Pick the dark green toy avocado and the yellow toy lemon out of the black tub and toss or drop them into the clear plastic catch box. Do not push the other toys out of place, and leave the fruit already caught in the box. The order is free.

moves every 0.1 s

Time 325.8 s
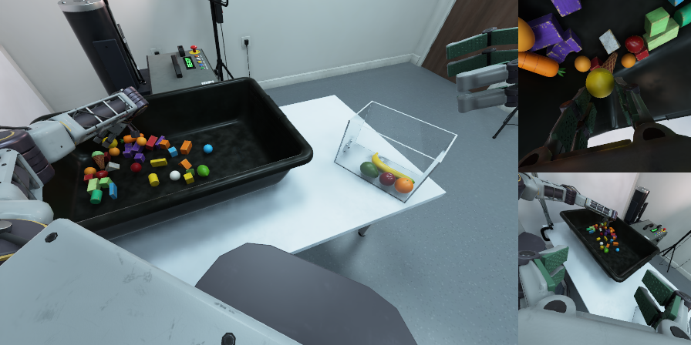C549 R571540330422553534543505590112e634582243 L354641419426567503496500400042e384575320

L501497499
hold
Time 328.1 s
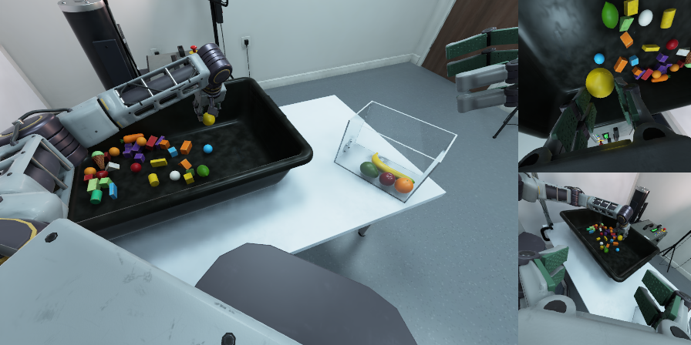C549 R571540330422553535543505590112e634582243 L458612419472586542412495452042e396574331

L558487499501516498500
L558487499501516498500
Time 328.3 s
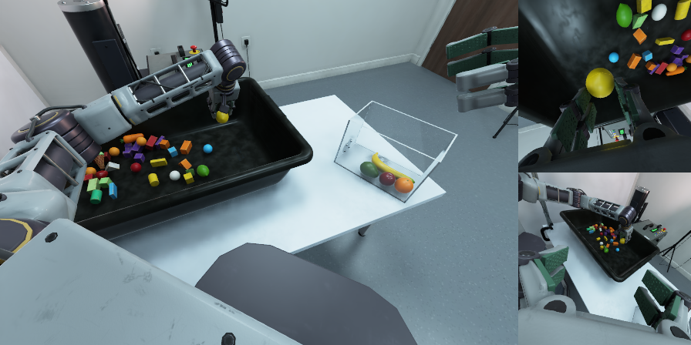C549 R571540330422553535543505590112e634582243 L468610419477586545408496461042e402575334

L558488499502516498500
L559489499502516499500
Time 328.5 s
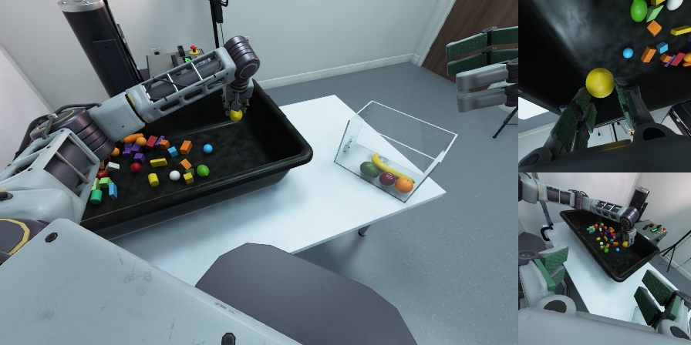C549 R571540330422553535543505590112e634582243 L484607418485586549403498474042e408575337

L559490499503516499500
L559490499504516499500
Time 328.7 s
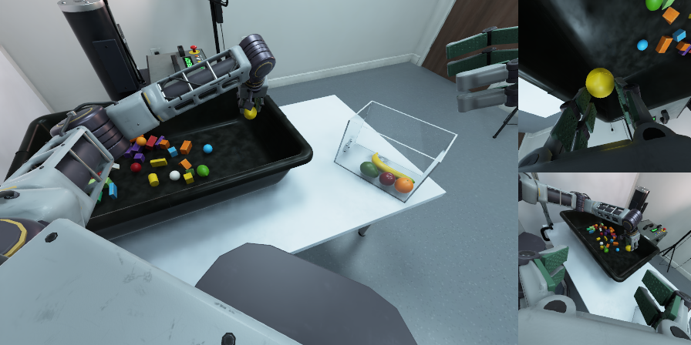C549 R571540330422553535543505590112e634582243 L496605418491585551401498486042e415576340

L558491499504516499500
L558491499504516499500
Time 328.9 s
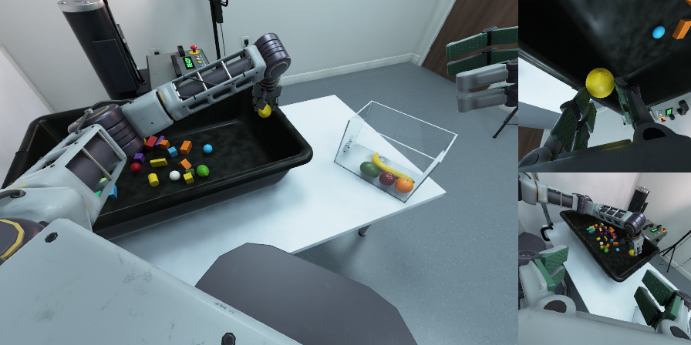C549 R571540330422553535543505590112e634582243 L509604418498584554400499498042e422576342

L558492499505516499500
L559493499506516499500
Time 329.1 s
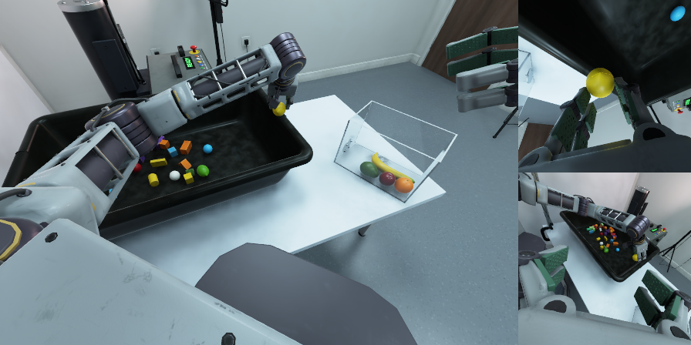C549 R571540330422553535543505590112e633582243 L522602418505582557400499510042e430576343

L558494499507516500500
L558494499507517500500
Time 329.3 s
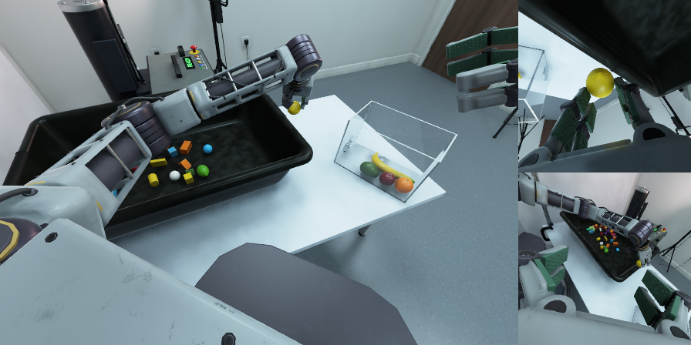C549 R571540330422553535543505590112e633582243 L535601418511580559402498521042e437576344

L559494499508517500500
L558495499508516500500
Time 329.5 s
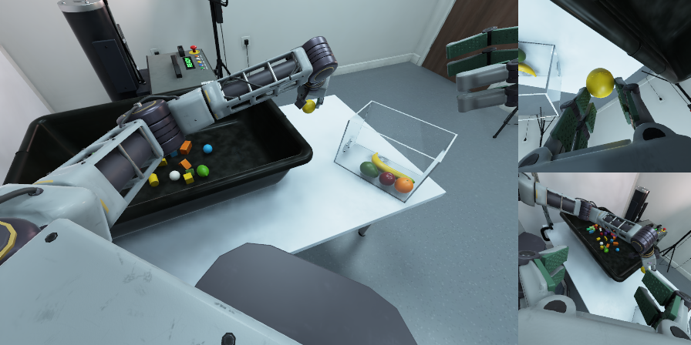C549 R571540330422553535543505590112e633582243 L544600418517578561405496531042e445575344

L558495499509516499500
L558496500509517499500
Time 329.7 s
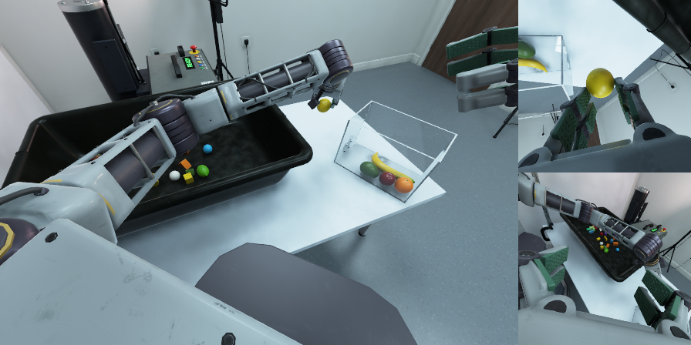C549 R571540330422553535543505590112e633582243 L557600418524574563409494541042e453574344

L558496500509517500500
L557496499509516500500
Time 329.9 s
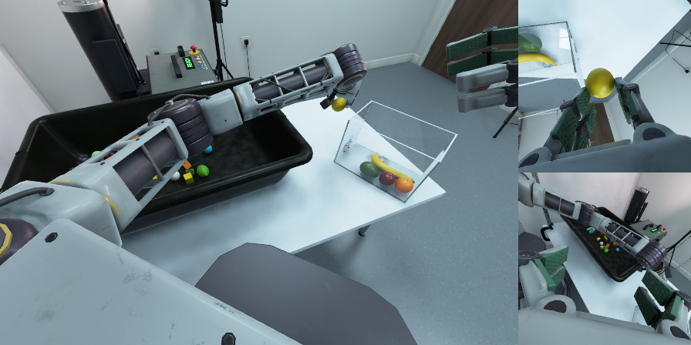C549 R571540330422553535543505590112e633582243 L573599418533569564417490554042e461573343

L557496499509516500500
L556496499508515500500
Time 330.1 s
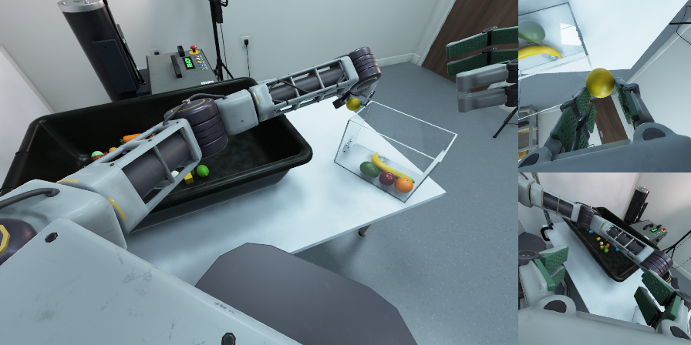C549 R571540330422553535543505590112e633582243 L586599417541565564424486563042e470572341

L550496499507513499500
L541497499507511499500
